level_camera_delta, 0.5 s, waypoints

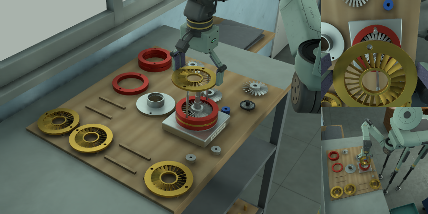R 98 601 971, 3 100 5, 77 1 -63, 117. Base. Camera 780, 0 59 81, 100 1 0

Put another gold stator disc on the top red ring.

R515505510500510499488
